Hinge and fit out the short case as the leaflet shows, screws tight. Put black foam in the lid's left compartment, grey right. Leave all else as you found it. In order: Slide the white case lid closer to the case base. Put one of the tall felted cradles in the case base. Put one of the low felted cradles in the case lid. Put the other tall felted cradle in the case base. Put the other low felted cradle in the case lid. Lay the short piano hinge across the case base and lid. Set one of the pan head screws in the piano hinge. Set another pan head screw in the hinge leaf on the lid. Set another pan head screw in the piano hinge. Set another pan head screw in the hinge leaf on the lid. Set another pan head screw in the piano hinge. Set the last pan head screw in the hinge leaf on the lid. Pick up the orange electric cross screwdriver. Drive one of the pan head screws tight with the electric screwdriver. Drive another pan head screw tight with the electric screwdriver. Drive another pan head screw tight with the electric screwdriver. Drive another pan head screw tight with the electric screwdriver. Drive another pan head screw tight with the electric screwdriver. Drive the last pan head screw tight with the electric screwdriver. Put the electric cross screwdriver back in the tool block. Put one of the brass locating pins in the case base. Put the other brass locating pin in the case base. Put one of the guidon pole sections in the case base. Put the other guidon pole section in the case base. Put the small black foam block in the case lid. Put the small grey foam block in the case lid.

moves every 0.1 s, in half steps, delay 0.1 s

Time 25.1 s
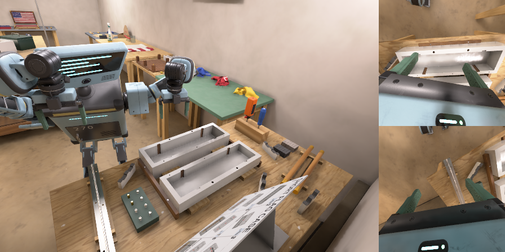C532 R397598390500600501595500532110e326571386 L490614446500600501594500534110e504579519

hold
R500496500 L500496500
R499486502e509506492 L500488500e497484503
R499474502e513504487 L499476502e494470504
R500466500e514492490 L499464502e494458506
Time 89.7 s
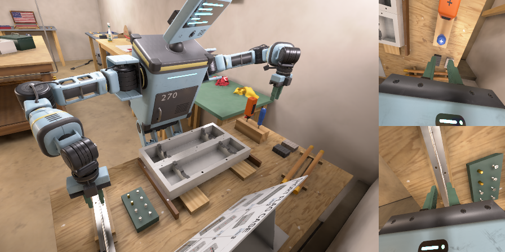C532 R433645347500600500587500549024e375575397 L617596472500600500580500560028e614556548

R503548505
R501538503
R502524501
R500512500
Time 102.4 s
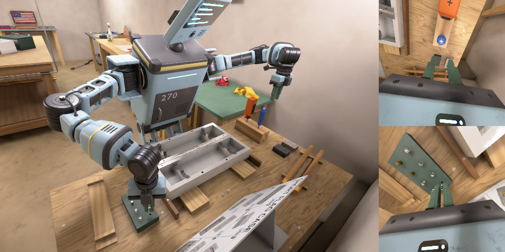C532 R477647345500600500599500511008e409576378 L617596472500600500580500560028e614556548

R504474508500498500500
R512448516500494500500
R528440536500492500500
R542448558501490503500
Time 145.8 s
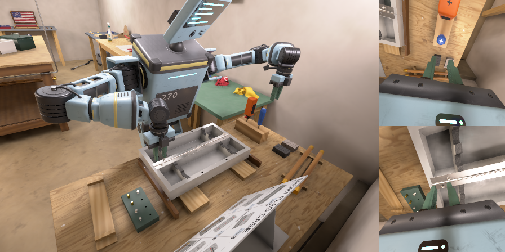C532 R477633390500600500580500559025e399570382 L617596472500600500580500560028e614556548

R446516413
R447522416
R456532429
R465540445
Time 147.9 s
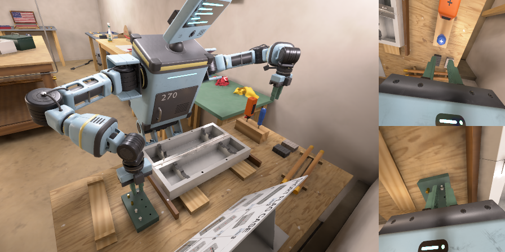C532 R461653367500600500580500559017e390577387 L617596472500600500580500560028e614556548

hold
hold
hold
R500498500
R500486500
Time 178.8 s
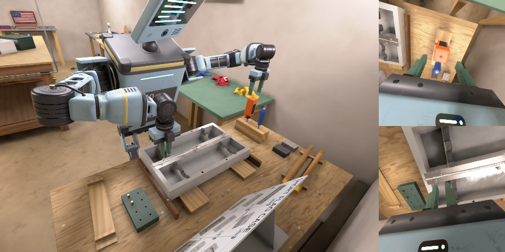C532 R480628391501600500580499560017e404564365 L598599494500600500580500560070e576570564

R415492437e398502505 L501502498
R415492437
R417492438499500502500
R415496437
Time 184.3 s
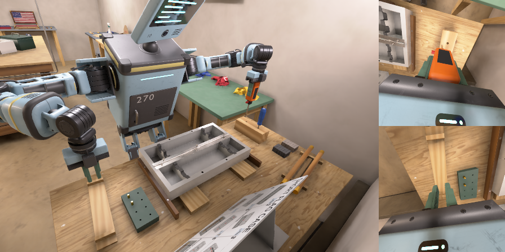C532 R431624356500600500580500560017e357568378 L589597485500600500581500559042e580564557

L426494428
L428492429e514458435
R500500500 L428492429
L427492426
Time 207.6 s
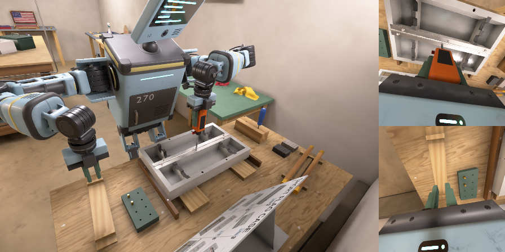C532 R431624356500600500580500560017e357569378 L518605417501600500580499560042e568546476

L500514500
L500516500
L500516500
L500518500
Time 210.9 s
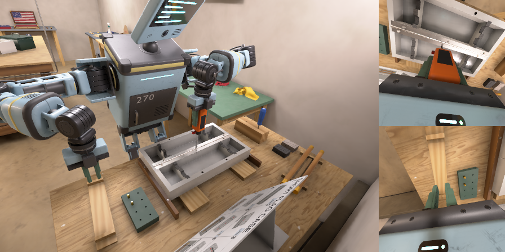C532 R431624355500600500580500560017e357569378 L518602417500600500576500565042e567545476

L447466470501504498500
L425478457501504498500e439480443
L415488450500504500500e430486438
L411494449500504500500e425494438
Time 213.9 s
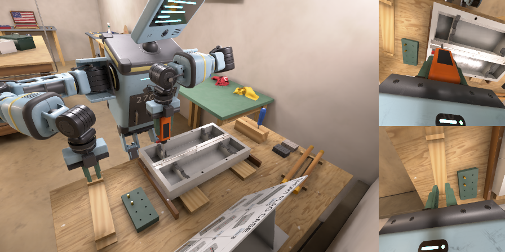C532 R431624356500600500580500560017e357569378 L483605398501600500580500559042e538546452

hold
L501520498
hold
hold
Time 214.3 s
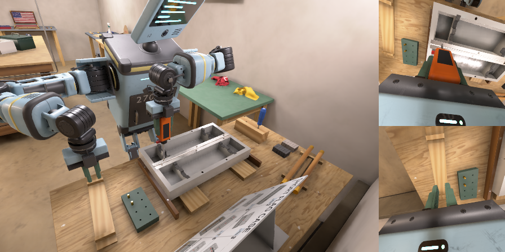C532 R431624356500600500580500560017e357569378 L483605398501600500580500560042e538546452

hold
hold
hold
hold
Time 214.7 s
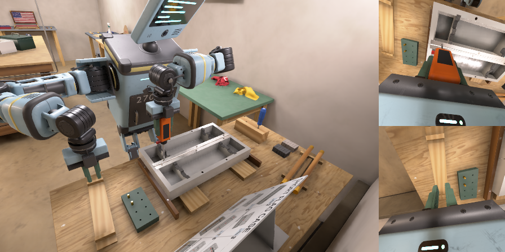C532 R431624356500600500580500560017e357569378 L483605398501600500580500559042e538546452

L500514500
hold
L500516500
L500516500
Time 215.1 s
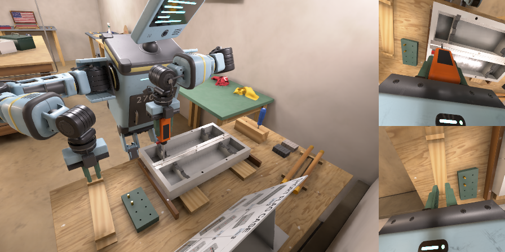C532 R431624356500600500580500560017e357569378 L483606398501600500580500559042e538546452

L502518501
hold
L501518498
L501518498
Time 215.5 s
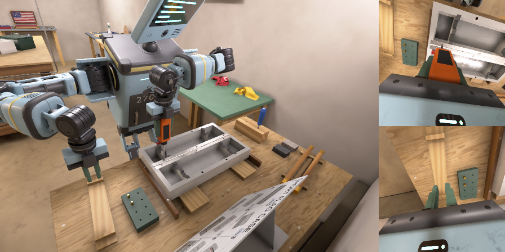C532 R431624356500600500580500560017e357569378 L483606398501600500580500559042e538547452

L500518500
L500518500
L500520500
hold
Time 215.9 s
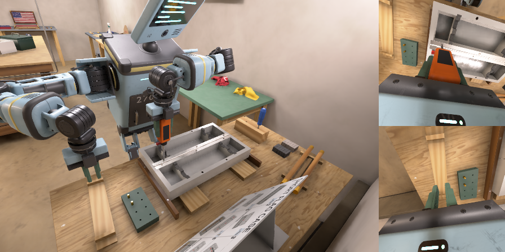C532 R431624356500600500580500560017e357569378 L483607398501600500580500560042e538547451

hold
hold
L503520499
hold
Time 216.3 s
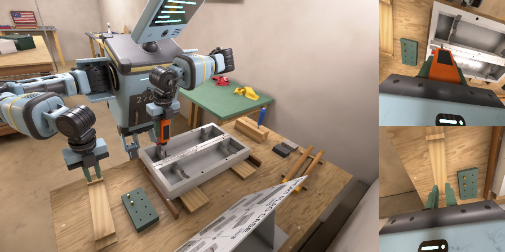C532 R431624356500600500580500560017e357569378 L483607398501600500580500561042e538547451

hold
hold
L500520500
hold
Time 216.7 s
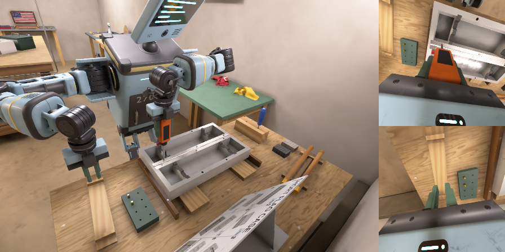C532 R431624356500600500580500560017e357569378 L483607398500600500580500561042e538547451

hold
L500506500501498498500
L500496500501492498500
L500492500
L502492501500498500500
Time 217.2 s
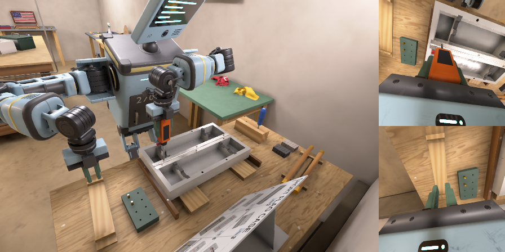C532 R431624355500600500580500560017e357569378 L483606398501600500577499563042e538546451

hold
hold
L499480496
L497464491500502500500
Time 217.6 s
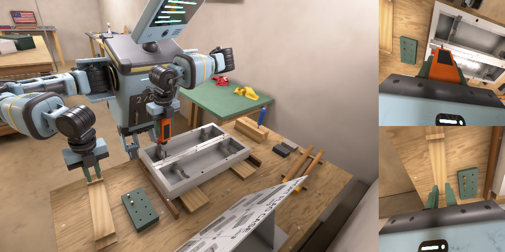C532 R431624355500600500580500560017e357569378 L483604397501600500577499563042e538546452

L494464473499506502500
L494478460499508502500
L495498469499506502500
L499512485
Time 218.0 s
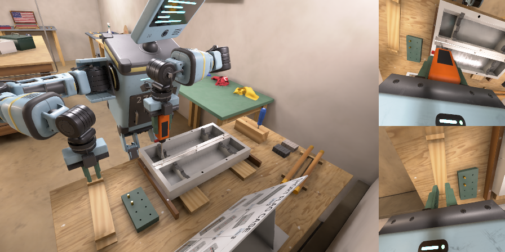C532 R431624355500600500580500560017e357569378 L482600391500600500580500560042e533546449

L499514496500502500500
L500506500
L500502500
hold
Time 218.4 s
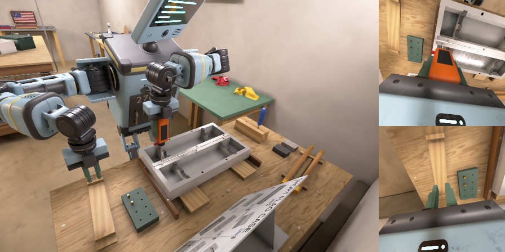C532 R431624356500600500580500560017e357569378 L482602390500600500581500559042e533547449

hold
hold
L500500500
L500502500
L499506502
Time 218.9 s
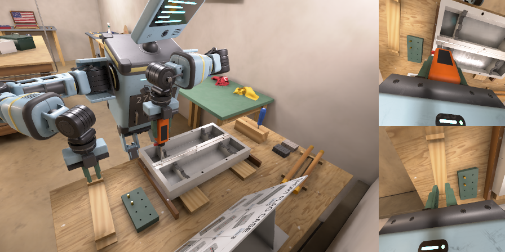C532 R431624356500600500580500560017e357569378 L482602390500600500581500559042e533547449

L499508502
hold
hold
L500498500
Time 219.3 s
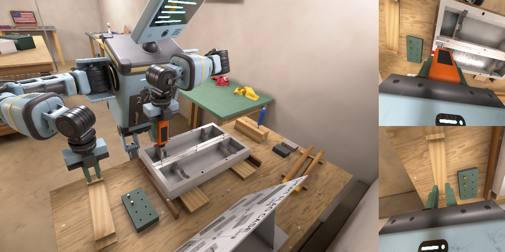C532 R431624356500600500580500560017e357569378 L482604391500600500581500559042e533548449

hold
L500500500
L500504500
L500510500
L500512500
L500514500
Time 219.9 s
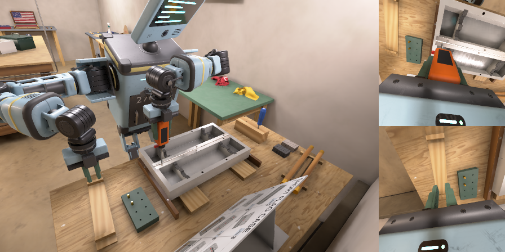C532 R431624356500600500580500560017e357569378 L482605391500600500581500559042e533549449

L500516500
L501518498
L499520497
hold
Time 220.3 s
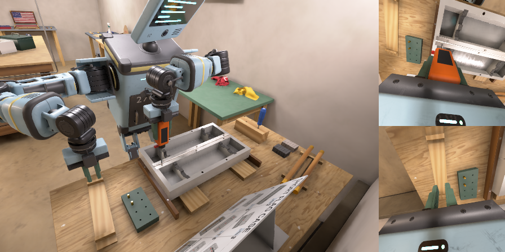C532 R431624356500600500580500560017e357569378 L482605391500600500580500559042e533549448

hold
hold
hold
hold
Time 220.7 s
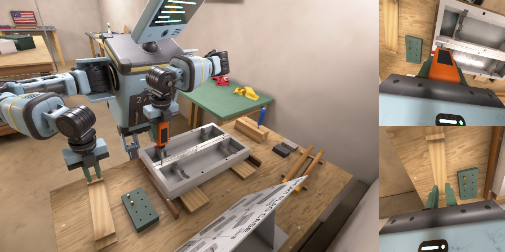C532 R431624356500600500580500560017e357569378 L482605391500600500580500559042e533549448

hold
hold
hold
L500514500
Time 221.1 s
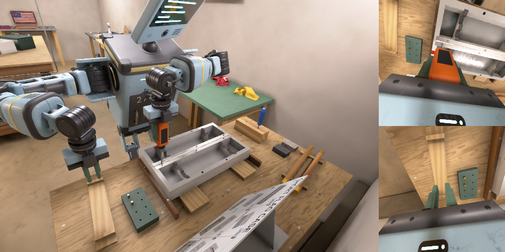C532 R431624356500600500580500560017e357569378 L482606391500600500580500559042e533549448

L500516500
L500518500
hold
L499518497
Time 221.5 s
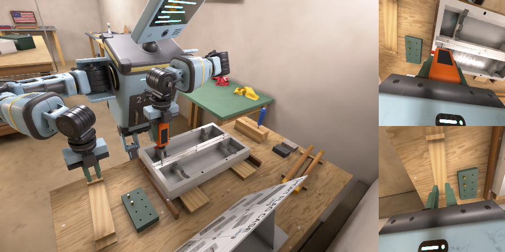C532 R431624356500600500580500560017e357569378 L482606391500600500580500559042e533550448

L499518497
L501518498
L500518500
L500518500
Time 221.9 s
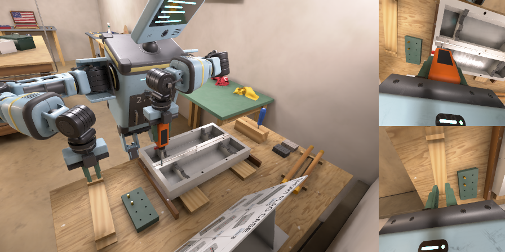C532 R431624356500600500580500560017e357569378 L482607391500600500580500559042e533550448

hold
L499518497
hold
hold
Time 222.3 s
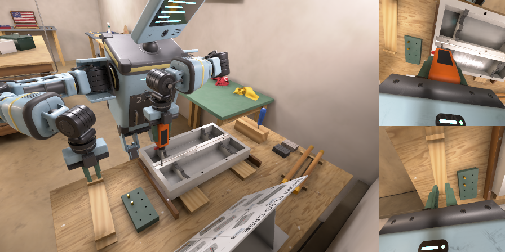C532 R431624356500600500580500560017e357569378 L482607391500600500580500560042e533550448

L500520500
hold
hold
L501518498
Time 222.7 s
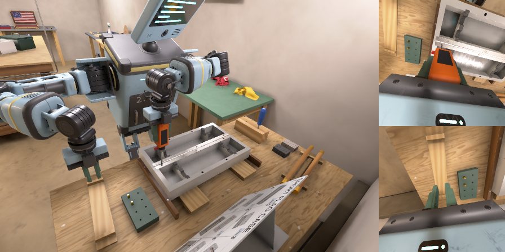C532 R431624356500600500580500560017e357569378 L482607391500600500579500561042e533550448

hold
hold
hold
hold
L500506500500496500500
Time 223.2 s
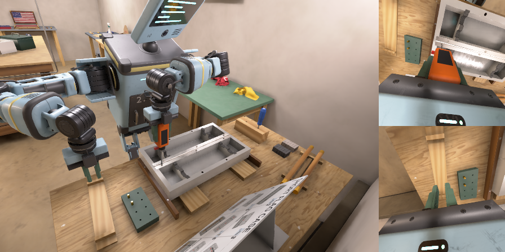C532 R431624356500600500580500560017e357569378 L482607391500600500579500561042e533550448

L500494500500490500500
L500492500
hold
L500496500498498499500
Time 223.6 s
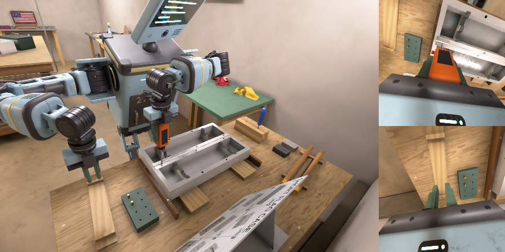C532 R431624355500600500580500560017e357569378 L482606391500600500577500564042e533549448

hold
hold
hold
hold
L501474503
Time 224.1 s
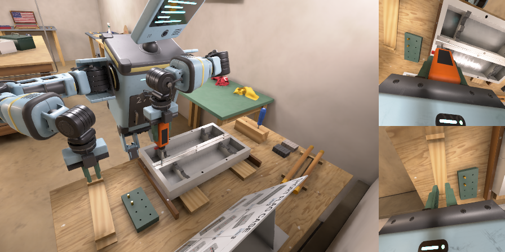C532 R431624355500600500580500560017e357569378 L482606390500600500576500565042e533549448

L508454509
L527454526
L547468544502502501500e555476537
L565482559e573480548
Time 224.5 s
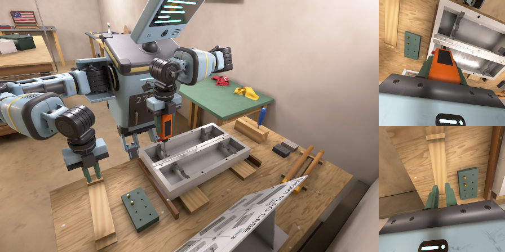C532 R431624355500600500580500560017e357569378 L487597396500600500576500565042e540544453

L573492567500502500500
L576496571
L578498571502502501500
L578498571e574502572
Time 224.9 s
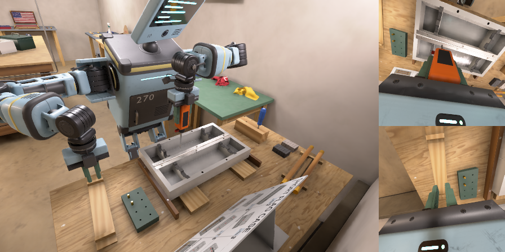C532 R431624356500600500580500560017e357569378 L504596410500600499577500564042e558544467

L578498571502502501500e568502576
L578498571e562504581
L576498571502502501500e557510583
L576498571e552512588
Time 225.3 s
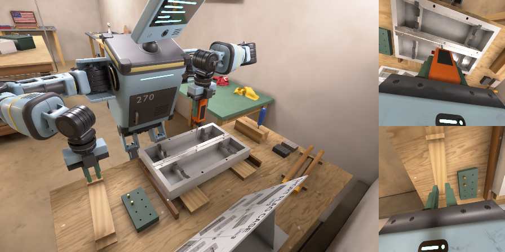C532 R431624356500600500580500560017e357569378 L522596426500600500578500563042e573545485

L578498571500502500500e546514592
L578496571e539516594
L576496571500502500500e533520594
L577498569e526522596
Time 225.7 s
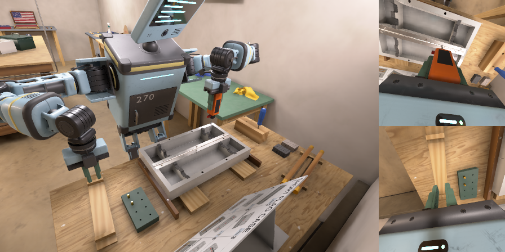C532 R431624356500600500580500560017e357569378 L539596441499600500579501562042e582549506

L577498569e519524597
L578498571503502499500e512526592
L576496571e506526592
L577496569500502500500e500526592
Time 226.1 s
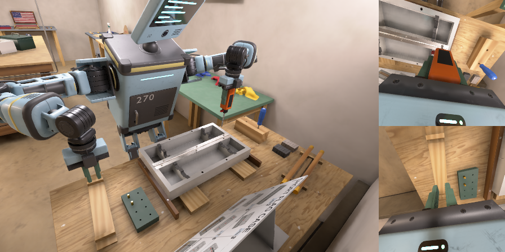C532 R431624356500600500580500560017e357569378 L556595457500600500579500561042e585555527

L577498569
L577496569500502500500
L577498569
L579496569
